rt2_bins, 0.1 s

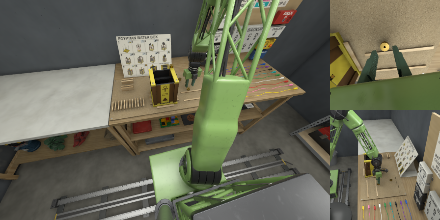R 581 -157 40, 0 0 -100, 7 -100 0, 39. Camera 11 176 599, 57 -15 -81, -25 -97 0

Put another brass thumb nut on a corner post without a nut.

0 128 128 124 128 128 128 161
